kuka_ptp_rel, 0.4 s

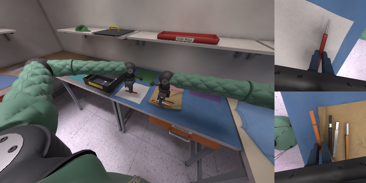R joints 86 24 -94 114 85 -86 -2, 620 69 812, -1 0 -100, 100 4 -1, 9. L joints 87 64 -95 120 85 -84 -30, 651 325 809, 0 0 -100, -100 -7 0, 10. Torso joints 543. Base. Camera 139 39 1311, 69 31 -66, 41 -91 0

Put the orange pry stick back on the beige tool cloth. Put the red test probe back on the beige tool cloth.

R: PTP_REL {A1 -0.16, A2 0.97, A3 0.68, A4 -6.08, A5 0.23, A6 -0.07, A7 -5.83}
R: GRIP(0.0)
L: PTP_REL {A1 -0.13, A2 -3.63, A3 0.76, A4 -1.58, A5 0.37, A6 -0.61, A7 0.27}
L: GRIP(0.0)
